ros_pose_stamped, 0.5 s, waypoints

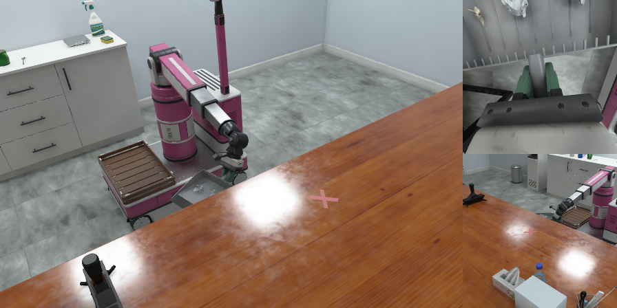R 39 797 614, 49 13 -86, 27 -96 0, 22. Camera 693 2001 1703, -41 -71 -57, -84 53 -6
pose: {position: {x: 0.0392, y: 0.7967, z: 0.6141}, orientation: {x: -0.957, y: -0.130, z: -0.258, w: 0.034}}
gripper: {position: 0.0218}

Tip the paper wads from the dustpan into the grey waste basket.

pose: {position: {x: -0.0183, y: 0.7917, z: 0.4977}, orientation: {x: -0.939, y: -0.222, z: -0.256, w: 0.054}}
gripper: {position: 0.0000}
